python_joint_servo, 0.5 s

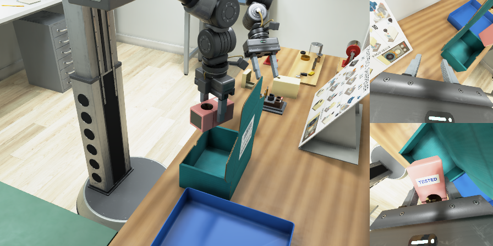R joints 98 31 -125 95 -58 4 -92, 542 -274 222, 1 0 -100, 91 -42 1, 58. L joints 78 23 -106 94 -22 -24 -85, 614 5 235, 48 -55 -68, -76 -65 -1, 50. Torso joints 930. Base. Camera 844 -1041 752, -37 73 -57, 89 46 2
right.servo_j([1.715, 0.535, -2.187, 1.658, -1.014, 0.066, -1.601])
right.gripper.move(0.058)
left.servo_j([1.363, 0.395, -1.851, 1.642, -0.387, -0.425, -1.478])
left.gripper.move(0.050)
torso.move(0.930)
base.move(0.000, 0.000, 0.000)

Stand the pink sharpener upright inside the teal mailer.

right.servo_j([1.594, 0.489, -2.195, 1.558, -0.960, 0.027, -1.856])
right.gripper.move(0.048)
left.servo_j([1.332, 0.236, -1.862, 1.441, -0.395, -0.274, -1.556])
